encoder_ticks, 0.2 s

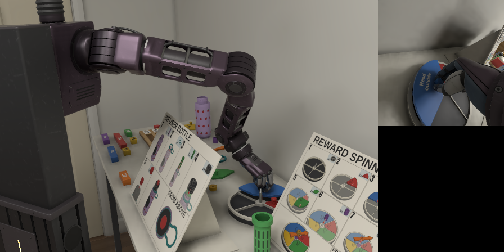R joints 68 68 -121 97 39 -71 163, 351 -457 52, 14 -3 -99, -19 -98 0, 5, tips 13 29 104, 20 49 106, 6 46 105, -8 35 48, -18 35 44. Torso joints 748. Base. Camera -650 -772 596, 83 46 -31, 47 -88 -5
2817,2820,669,3149,2497,1243,3898,5,13,29,104,20,49,106,6,46,105,-8,35,48,-18,35,44,748,0,0,2048

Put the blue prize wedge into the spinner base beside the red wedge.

2803,2815,678,3140,2494,1248,3901,0,13,31,103,19,45,104,5,46,105,-9,35,51,-17,34,46,748,0,0,2048
